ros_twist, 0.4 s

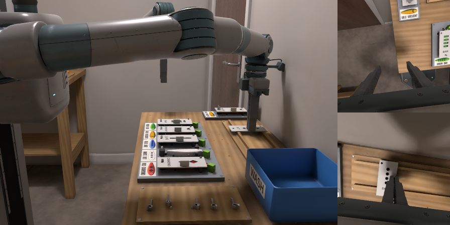R 732 15 28, 0 0 -100, 0 -100 0, 3. L 449 325 135, 0 0 -100, 2 -100 0, 80. Base. Camera 427 -909 350, 4 96 -28, 100 -4 0

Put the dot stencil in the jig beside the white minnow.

right_twist: {linear: {x: -0.101, y: -0.078, z: 0.075}, angular: {x: 0.00, y: 0.00, z: 0.00}}
right_gripper: {position: 0.000}
left_twist: {linear: {x: 0.000, y: 0.000, z: 0.000}, angular: {x: 0.00, y: 0.00, z: 0.00}}
left_gripper: {position: 0.080}
cmd_vel: {linear: {x: 0.000, y: 0.000}, angular: {z: 0.000}}
